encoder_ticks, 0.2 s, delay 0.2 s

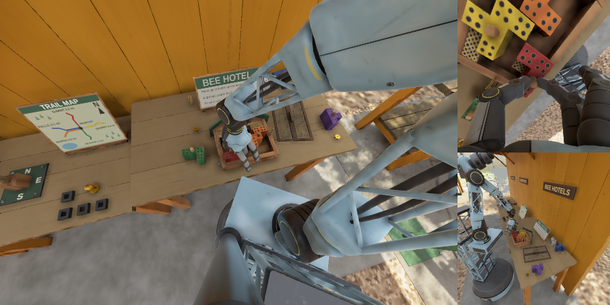R joints -39 7 15 140 -7 37 173, 288 293 124, 0 -8 -100, -39 -92 7, 9, tips 0 -18 174, 30 94 176, 0 14 176, -30 95 176. Torso joints 452. Base. Camera -4 224 760, 39 14 -91, 34 -94 0
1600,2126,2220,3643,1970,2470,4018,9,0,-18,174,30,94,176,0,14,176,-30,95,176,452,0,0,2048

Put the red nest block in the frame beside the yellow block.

1538,2145,2155,3651,1971,2440,4017,0,0,4,164,30,95,176,0,-21,156,-30,95,176,452,0,0,2048
